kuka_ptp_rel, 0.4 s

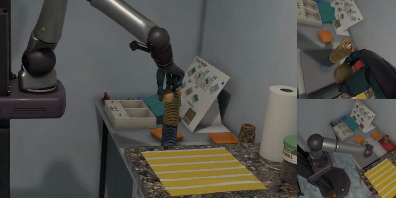R joints 61 26 29 98 29 55 -96, 477 -183 307, 1 -1 -100, 71 70 0, 47, tips 15 16 124, 24 78 125, 6 79 125, -10 43 56, -22 42 51. Torso joints 724. Base. Camera -32 -1716 788, 27 92 -30, 96 -26 8

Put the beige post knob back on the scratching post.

PTP_REL {A1 -10.35, A2 10.53, A3 6.07, A4 -21.12, A5 -14.98, A6 28.94, A7 -15.72}
GRIP(32.8)
